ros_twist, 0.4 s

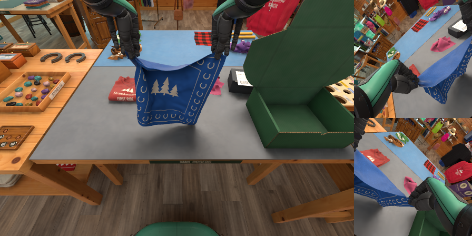R 520 -107 311, 0 0 -100, 99 15 0, 0, tips 14 42 125, 19 52 126, 4 49 125, -13 47 122, -28 49 109. L 520 116 315, 0 0 -100, -99 14 0, 0, tips 13 -38 125, 25 -47 125, 3 -50 126, -13 -47 122, -27 -49 109. Base. Head 0 43. Camera 132 1 500, 65 0 -76, 0 -100 0

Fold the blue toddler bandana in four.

right_twist: {linear: {x: 0.006, y: -0.002, z: 0.001}, angular: {x: 0.00, y: 0.00, z: 0.00}}
right_gripper: {position: 0.000}
right_thumb: {thumb_x: 0.000, thumb_y: 0.000, thumb_z: 0.000}
right_index: {index_x: 0.000, index_y: 0.000, index_z: 0.000}
right_middle: {middle_x: 0.000, middle_y: 0.000, middle_z: 0.000}
right_ring: {ring_x: 0.000, ring_y: 0.000, ring_z: 0.000}
right_little: {little_x: 0.000, little_y: 0.000, little_z: 0.000}
left_twist: {linear: {x: 0.007, y: -0.002, z: 0.000}, angular: {x: 0.00, y: 0.00, z: 0.00}}
left_gripper: {position: 0.000}
left_thumb: {thumb_x: 0.000, thumb_y: 0.000, thumb_z: 0.000}
left_index: {index_x: 0.000, index_y: 0.000, index_z: 0.000}
left_middle: {middle_x: 0.000, middle_y: 0.000, middle_z: 0.000}
left_ring: {ring_x: 0.000, ring_y: 0.000, ring_z: 0.000}
left_little: {little_x: 0.000, little_y: 0.000, little_z: 0.000}
cmd_vel: {linear: {x: -0.006, y: 0.002}, angular: {z: 0.000}}
head: {pan: 0.00, tilt: 0.00}
